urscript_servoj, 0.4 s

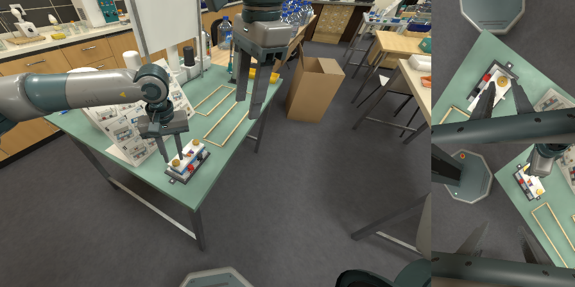R joints 126 34 -93 113 -56 94 -19, 467 -130 1118, 0 0 -100, 99 15 0, 68. L joints 95 29 -89 116 -85 91 -85, 513 83 902, 0 0 -100, -13 99 0, 36. Torso joints 606. Base. Camera 136 -11 1333, 70 -9 -71, -13 -99 0
servoj([2.1912, 0.5979, -1.6231, 1.9766, -0.9845, 1.6430, -0.3309]) # right
rq_move(119) # right
servoj([1.6587, 0.5066, -1.5619, 2.0267, -1.4824, 1.5805, -1.4920]) # left
rq_move(183) # left
set_torso([0.606])
set_base([0.000, 0.000, 0.0000])

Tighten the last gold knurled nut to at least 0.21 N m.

servoj([1.8117, 0.5752, -1.4547, 1.9873, -1.2857, 1.7087, -1.5692]) # left
set_base([0.000, 0.000, 0.0001])
